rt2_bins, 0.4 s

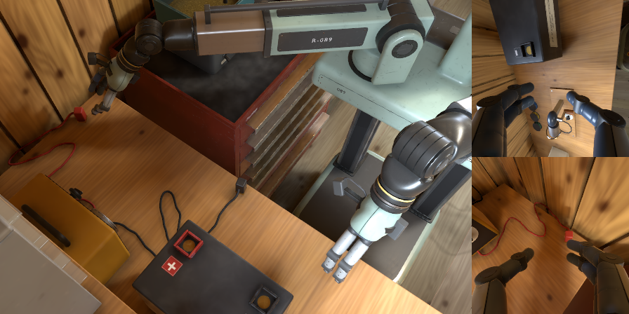R 541 -686 145, 50 -45 -74, -71 -71 -4, 50, tips 0 -34 145, 12 33 146, -12 33 146. L 591 22 303, 43 -1 -90, -89 18 -43, 50, tips 0 34 145, 12 -33 146, -12 -33 146. Camera 882 12 1030, -40 -31 -86, -60 80 0

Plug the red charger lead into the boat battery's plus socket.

0 129 91 100 129 133 117 153 128 128 128 128 128 128 128 128 128 125 136 116 159 118 76 153 128 128 128 128 128 128 128 128 128
